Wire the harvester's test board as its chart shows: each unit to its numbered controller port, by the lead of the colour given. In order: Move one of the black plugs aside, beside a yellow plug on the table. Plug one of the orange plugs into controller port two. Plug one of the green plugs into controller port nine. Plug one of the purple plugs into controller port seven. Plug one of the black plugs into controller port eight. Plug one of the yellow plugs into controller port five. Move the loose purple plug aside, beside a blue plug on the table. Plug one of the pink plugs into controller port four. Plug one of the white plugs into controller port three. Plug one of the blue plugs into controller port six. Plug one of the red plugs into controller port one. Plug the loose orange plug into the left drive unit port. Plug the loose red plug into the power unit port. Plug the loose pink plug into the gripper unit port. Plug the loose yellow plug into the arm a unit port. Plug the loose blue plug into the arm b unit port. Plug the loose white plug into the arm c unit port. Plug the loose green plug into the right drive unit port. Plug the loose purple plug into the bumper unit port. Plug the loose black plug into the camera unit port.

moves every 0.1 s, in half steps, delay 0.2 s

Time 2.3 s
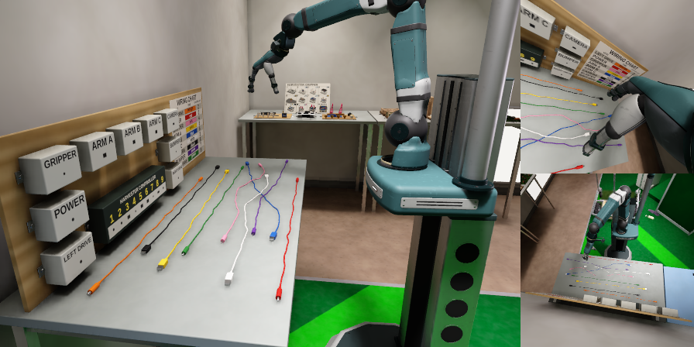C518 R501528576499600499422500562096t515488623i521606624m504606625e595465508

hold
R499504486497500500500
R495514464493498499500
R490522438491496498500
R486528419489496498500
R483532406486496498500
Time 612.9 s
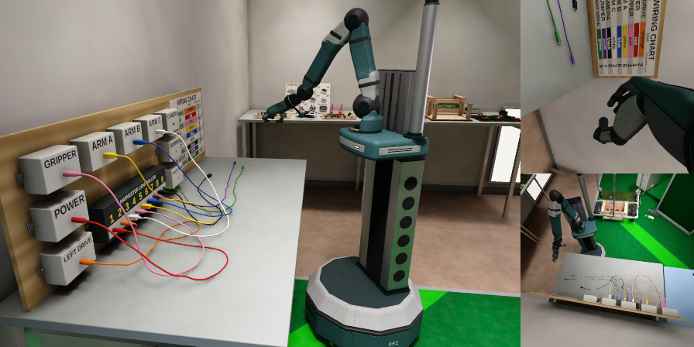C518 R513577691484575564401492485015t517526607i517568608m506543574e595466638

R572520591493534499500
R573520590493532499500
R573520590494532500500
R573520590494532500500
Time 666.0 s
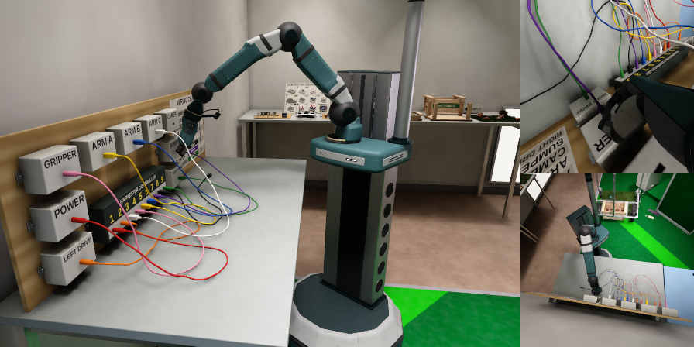C518 R423582574453569555488556418000t517539606i520551606m507544566e523483578

Rt500494501i499509502m500499505
Rt500490501i498514502m500499507
Rt500490502i498514502m500500506
Rt500494500i498511501m500500504
Ri499503500
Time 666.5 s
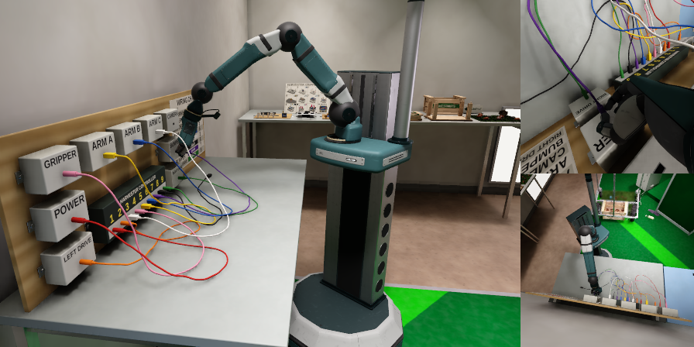C518 R423583574453569555488556418005t517532606i519561608m507543571e523483578

R508498499
R517498499i500498500
R518502500
R514510502t500501500i500498500
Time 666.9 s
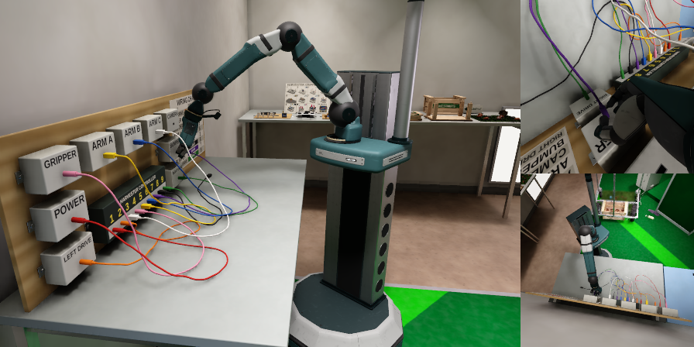C518 R424583574453569554488556418011t517528606i517566608m507543574e524483578

R510516504
R505518507
R502514504
hold
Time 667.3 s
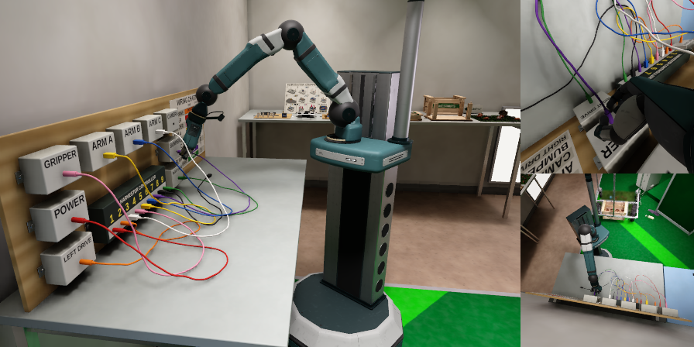C518 R427585575453569555488556418010t517529606i517565608m507543574e525482579

R500500500
hold
hold
hold
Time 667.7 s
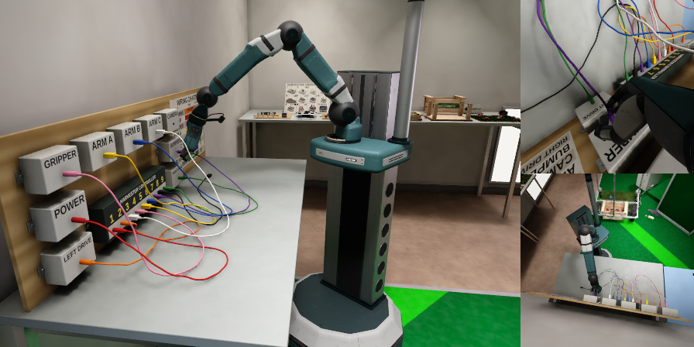C518 R427586575453569555488556418010t518529606i517565608m507543574e524483579

hold
R498498499t500504500i501495500
hold
Ri501494500
Rt500503500i500494500
Ri500495500
Rt500502500i501494500
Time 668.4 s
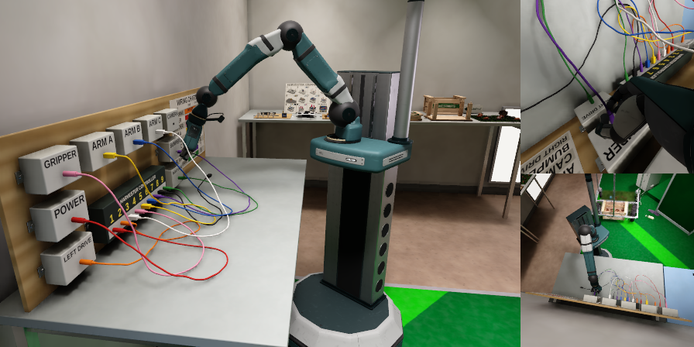C518 R426586575453569555488556418004t518533606i518560608m507543574e524483579

Rt500502500i501494499
Rt500503500i500500499
Rt500499500i500499499
Rt501504497i501495497m500500499
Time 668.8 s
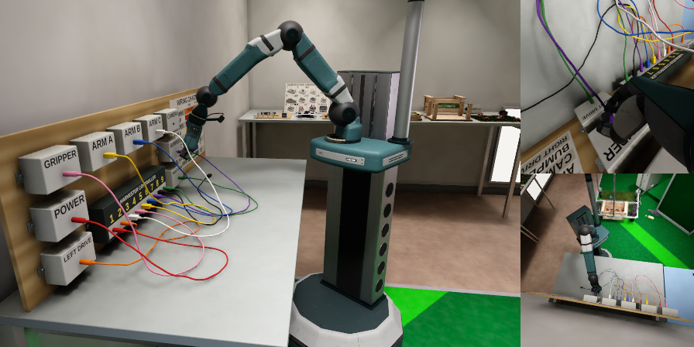C518 R426586575453569555488556418000t517535607i519554609m507543574e524483579

Rt501508495i502489494m500500497
Rt502512493i503488492
Rt501512494i502488493m500500497
R498500499m500500497
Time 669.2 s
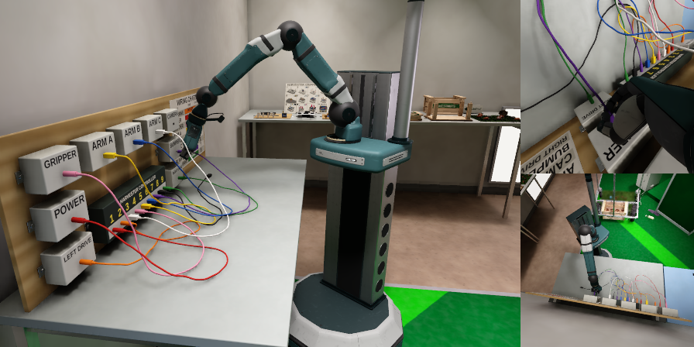C518 R426586575453569555488556418000t518536606i520552607m507543573e524483579

R497498497m500500497
R495498496t501507497i501492496m500500497
R494498498t501504499i501495498m500500497
R496498499i501495497m500500497
